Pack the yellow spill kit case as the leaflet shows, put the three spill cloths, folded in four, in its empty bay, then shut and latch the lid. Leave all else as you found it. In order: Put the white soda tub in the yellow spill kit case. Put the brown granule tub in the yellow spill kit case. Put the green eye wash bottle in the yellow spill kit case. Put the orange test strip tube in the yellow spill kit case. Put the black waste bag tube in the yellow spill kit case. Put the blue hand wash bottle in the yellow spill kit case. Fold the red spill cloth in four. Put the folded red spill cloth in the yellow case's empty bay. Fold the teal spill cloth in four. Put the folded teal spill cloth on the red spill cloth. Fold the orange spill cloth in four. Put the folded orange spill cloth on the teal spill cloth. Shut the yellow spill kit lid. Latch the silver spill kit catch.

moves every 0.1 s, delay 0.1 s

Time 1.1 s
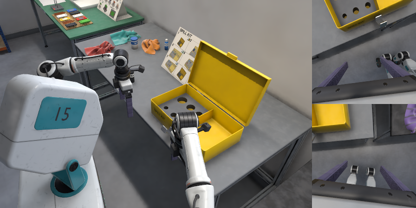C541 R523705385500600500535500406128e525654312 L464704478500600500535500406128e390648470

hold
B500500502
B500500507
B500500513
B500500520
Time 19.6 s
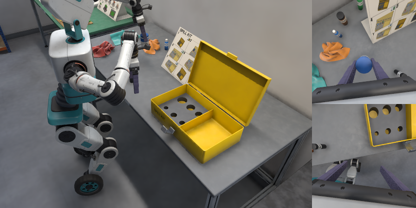C541 R471702520500600500525500403128e456661451 L482702652521598504520500402055e398633677

B502500483
B503500470
R500500498 L501499498 B504500459
B505500449
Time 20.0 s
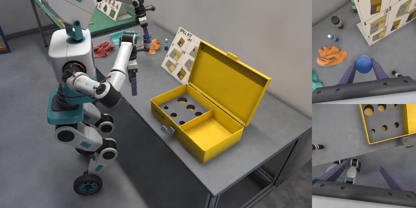C541 R469702514500600500519500402128e451661447 L488702645521598503514500401055e404633676

B506500440
B506499433
L500500499 B507499428
B507499425
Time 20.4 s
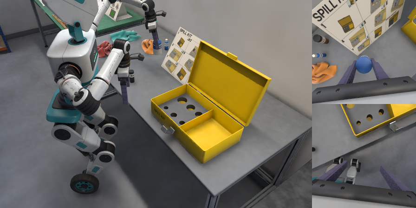C541 R461702497500600500500500400128e432661436 L505702622521598499495500400055e427633669

B507500424
B507500425
R499500500 B507500428
B507499433
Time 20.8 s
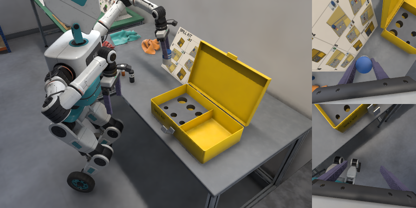C541 R448702480500600500477500403128e406661426 L519702591520598494472500404055e455633655

B506499439
R500500500 B505500448
L500499501 B504500458
B503500470
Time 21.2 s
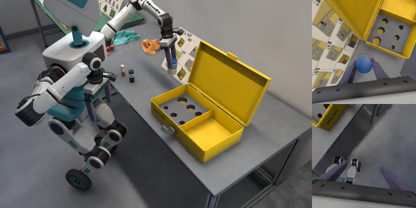C541 R435702468500600500460500408128e383661423 L525702565519598491456500410055e474633638

R501500500 L500499501 B502500482
B501500493
R501500501 L500499502
hold
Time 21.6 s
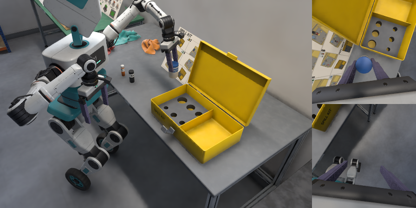C541 R432702466500600500456500410128e375661423 L526702558518598490452500412055e479633632

hold
hold
B500500498
B500500489
B500500472
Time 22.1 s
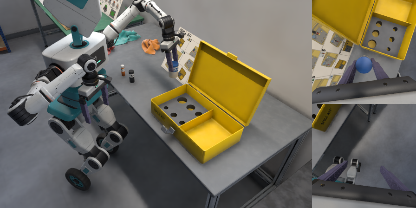C541 R432702466500600500456500410128e376661423 L526702559518598490452500412055e479633633

R499500499 B500500455
L499499498 B500500443
B500500438
L500499499 B500500439
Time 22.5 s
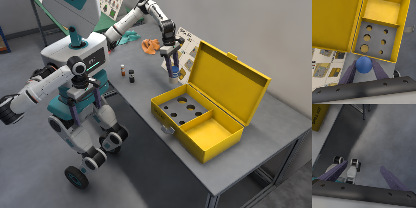C541 R420702460500600500445500416128e359661425 L525702541517598488441500419055e488633620

B500500447
B500500461
L500499501 B500500479
L500500502
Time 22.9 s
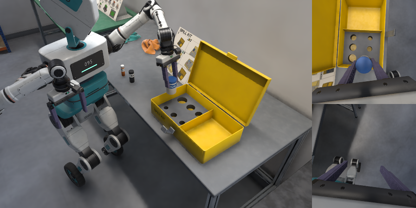C541 R404702456500600500433500426128e338661431 L520702518515598485429500429055e496633602

R501500501 L501500502
hold
hold
hold
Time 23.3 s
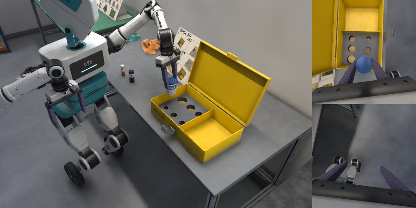C541 R403702456500600500432500427128e337661431 L520702518514598485428500430055e497633602

L508502506
L516506513
L525509519
L530511523
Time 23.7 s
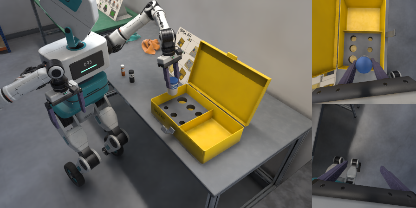C541 R403702456500600500432500427128e337661431 L524703520514598485428500430055e498635604

L530515524
L528520522
L519524514
L510527507
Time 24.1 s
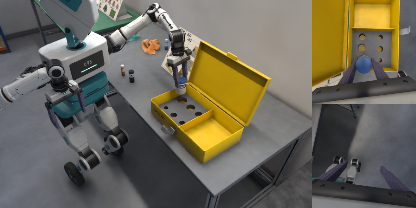C541 R403702456500600500432500427128e337661431 L536710530514598485428499430055e500641611

L504528503
L501528501
L499521500500501500500
L499514500
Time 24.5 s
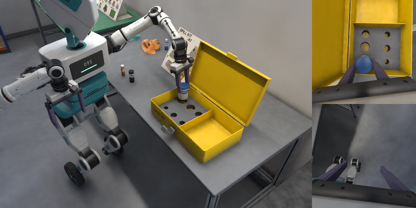C541 R403702456500600500432500427128e337661432 L539723532514598485428500430055e502645612

L500506500500500500500
hold
hold
L499499500
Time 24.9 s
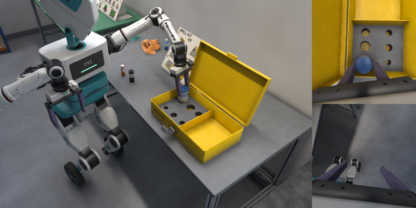C541 R403702456500600500432500427128e337661431 L539727532514598485428500431055e503647611

hold
L499500500
L499503500
L499507500
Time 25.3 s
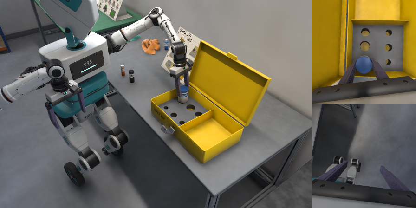C541 R403702456500600500432500427128e337661431 L539727532514598485428500431055e503647611

L499511500
L500512500
L500512500
L500510501
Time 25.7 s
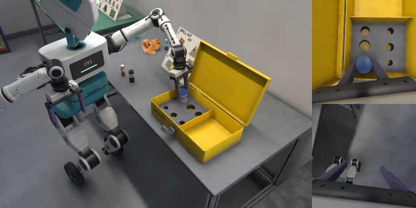C541 R403702456500600500432500427128e337661431 L539732532514598485428500431055e504648611

L500506501
L500502500
hold
hold
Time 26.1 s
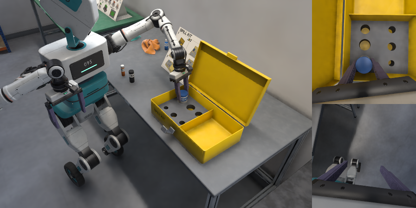C541 R403702456500600500432500427128e337661431 L539735532514598485428500431055e504649611

hold
L500499500500500500517
hold
hold
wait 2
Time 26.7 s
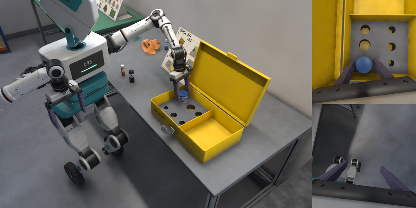C541 R403702456500600500432500427128e337661431 L539734532514598485428500431072e504649611

L500501500
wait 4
Le497492496
Le494484493
Le493482491
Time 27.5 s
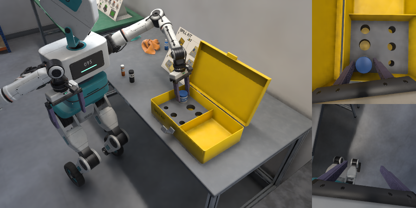C541 R403702456500600500432500427128e337661431 L539735532514598485428500431072e504647610

L499499500e493483491
L499491501e493486496
L499479502
L498466503
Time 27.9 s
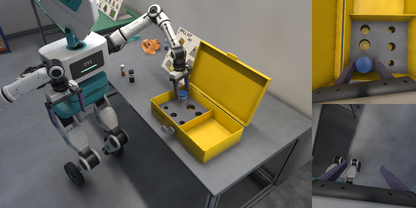C541 R403702456500600500432500427128e337661431 L539733532514598485428500431072e500640607

L497457504
L496454508
L496455514
L495461523500496499500
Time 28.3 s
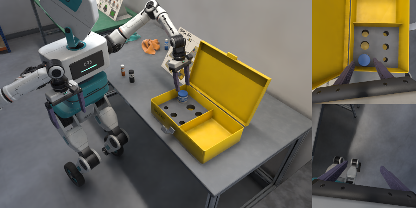C541 R403702456500600500432500427128e337661431 L537716535515598485428500431072e496636612

L494468532499490498500
L493477540499487497500
L493483545499487497500
L493487547499487498500
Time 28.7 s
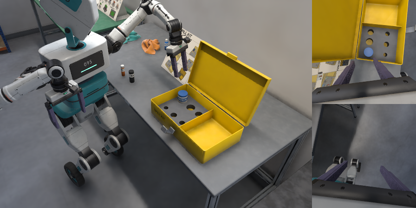C541 R403702456500600500432500427128e337661431 L535701548520597485437501422072e489635626

L493488547499487498500
L493489547499487498500e484524537
L493489547499488498500e484527533
L493490546500488497500
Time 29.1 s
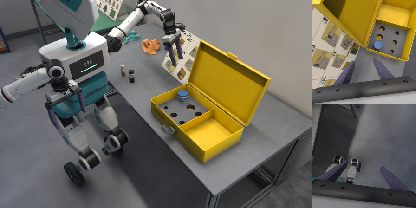C541 R403702456500600500432500427128e337661431 L532695568526595486453500412072e482644644

L492492544500488497500e477516525
L492493545500487498500e466502524
L491493549501486497500e459498523
L491495550501486497500e456498521
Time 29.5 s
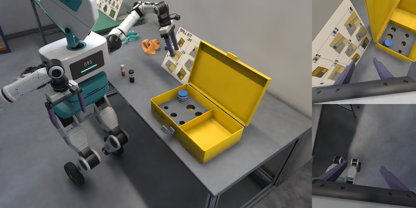C541 R403702456500600500432500427128e337661431 L528691587533594489469499405072e471653657

L491496550501486497500
L490498550501487496500
L490499550501487496500e459511513
L490499549501486496500e461513511
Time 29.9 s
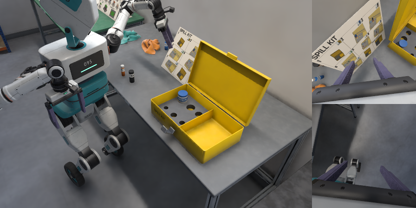C541 R403702456500600500432500427128e337661431 L524689609540592496489501401072e451654665

L491499549501486496500e461511508
L491500550501486497500e469519508
L492502550501486497500e476523506
L497505549501486496500e482526505
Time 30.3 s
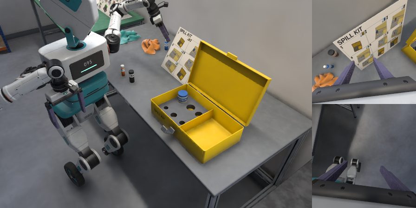C541 R403702456500600500432500427128e337661431 L519689631545589505510501400072e435661669

L501507549501487496500e485526504
L506511548501490496500e488523502
L510515546501494497500e494527502
L515517543501496498500e499524502
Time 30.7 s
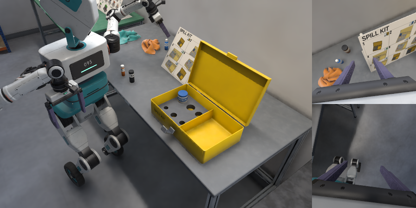C541 R403702456500600500432500427128e337661431 L519692652549586514528500404072e428672671

L519520541501497498500e502519501
Re501502500 L521521539502497497500e507522500
L522521538502497497500e508521500
L523521538502497498500e507511500
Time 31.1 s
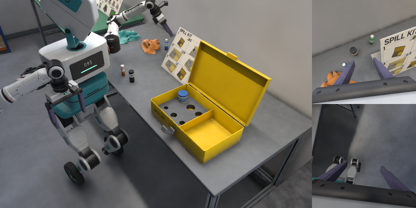C541 R403702456500600500432500427128e337662431 L526701671551584517533499405072e429683671

L522521538502497498500e506507500
L519517532501498497500e506507499
L514512522501498498500
L508506512
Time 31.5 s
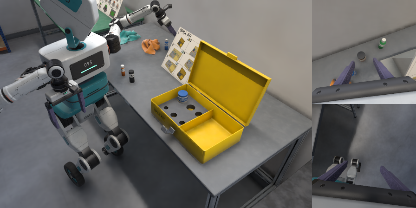C541 R403702456500600500432500427128e337661431 L536711688553583520537499407072e433687671

L504502504501500499500
hold
hold
L504508502
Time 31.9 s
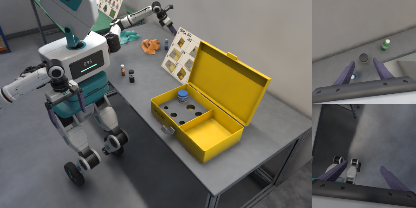C541 R403702456500600500432500427128e337661431 L537712690553582521537500407072e433687671

L509518504
L514528506
L517533507
L517533507
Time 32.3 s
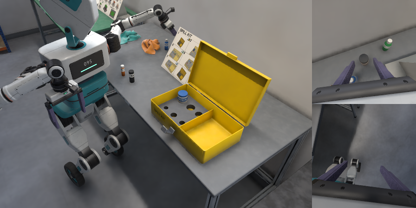C541 R403702456500600500432500427128e337661431 L540719692553582521537500407072e434689671

L516531506
L515526506
L514521505e511509498
L510515504
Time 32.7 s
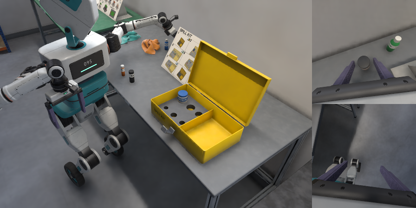C541 R403702456500600500432500427128e337661431 L548733695553582521537500407072e439692670

L506509503
L503504501
hold
L500500500
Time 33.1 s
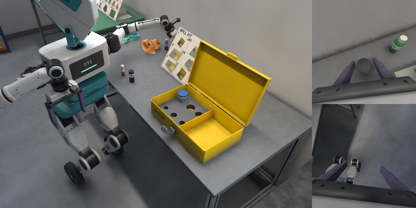C541 R403702456500600500432500427128e337661431 L551738696553582521537500407072e442694669

hold
L499500500500500500492
hold
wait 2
L500500500500500500492
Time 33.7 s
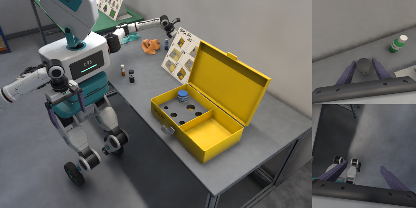C541 R403702456500600500432500427128e337661431 L551738696553582521537500407064e442694669

hold
L500500500500500500492
hold
L500500500500500500492
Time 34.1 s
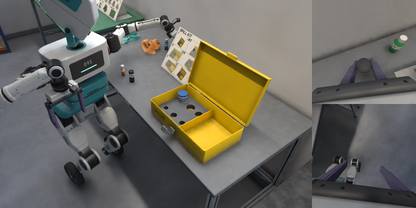C541 R403702456500600500432500427128e337661431 L551738696553582521537500407048e442694669

hold
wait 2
L498489499500500500492
L495476498
L491463496
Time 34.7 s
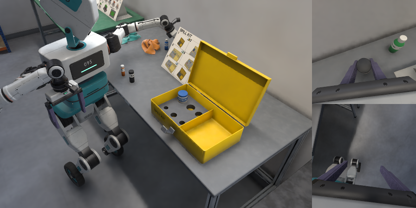C541 R403702456500600500432500427128e337661431 L550734695553582521537500407047e441693670

L488456494
L483456490
L479460484500501500500
L474467478500503500500e484497501
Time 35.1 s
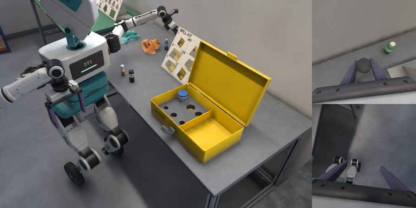C541 R403702456500600500432500427128e337661431 L545718693553582521537500407047e439688671

L470474473500504500500e481501500
L467479470499504500500e479503499
L466481468499505501500e485510498
L466482467499505501500e488513498
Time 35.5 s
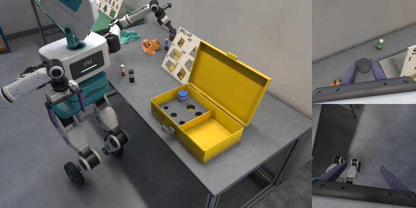C541 R403702456500600500432500427128e337661431 L530705680555582519532500405047e429689670

L467483467500505501500e489509498
L467483467500504500500
L468483466499504500500
L473485462499506501500
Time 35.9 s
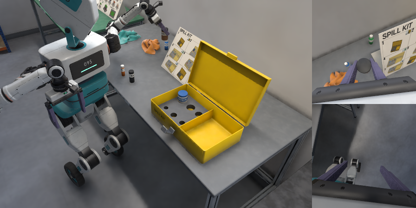C541 R403702456500600500432500427128e337661431 L518698667556581516526501404047e425692670

L481488457499508501500
L494493452499510501500
L505496449499512501500
L512499449500513500500
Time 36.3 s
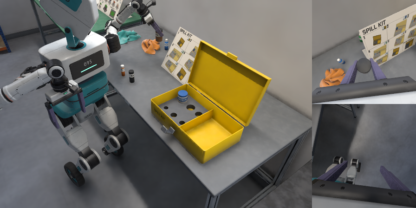C541 R403702456500600500432500427128e337661431 L510692646557582508514500401047e428688670

L514500449500513500500
L514500449499513500500
L515499450499513500500
L514500450499512500500
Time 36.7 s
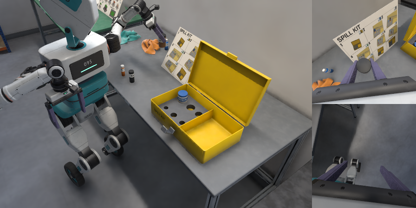C541 R403702456500600500432500427128e337661431 L516692627557582499497501400047e438683671

L514500450499512500500
L514500451500512499500
L514499451500512499500e544492487
L514500451499512500500e544495484
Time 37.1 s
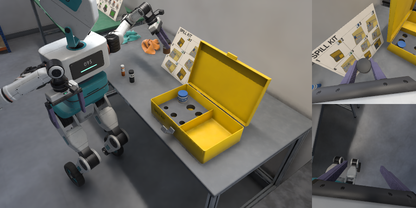C541 R403702456500600500432500427128e337661431 L522692605556582488479501402047e455677669

L515502451499512500500e543495480
L515504452500511500500e542497478
L514506452500509499500e540498475
L515507453499508499500e538502473
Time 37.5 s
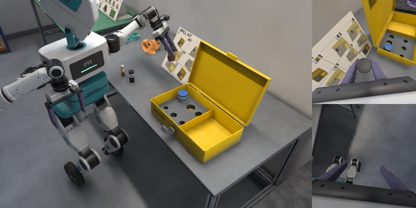C541 R403702456500600500432500427128e337661431 L530693581552582478460500408047e479675657

L516508453499508500500
L516508453500508500500
L515509453500508499500
L515509453499508499500
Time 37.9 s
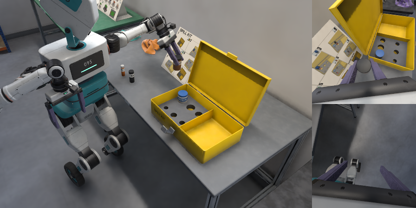C541 R403702456500600500432500427128e337661431 L536697563549582472451500413047e492677646

L515508454499508499500
L516508454500508499500
L516508453500508500500
L515508453499508500500
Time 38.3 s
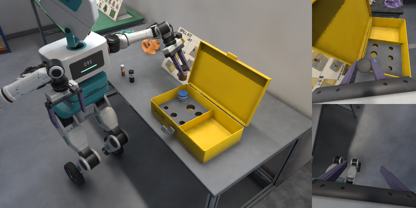C541 R403702456500600500432500427128e337661431 L544701539545582466439500420047e505681626

L515509454499508499500
L515515458500508499500
L513521463500508499500
L508526476
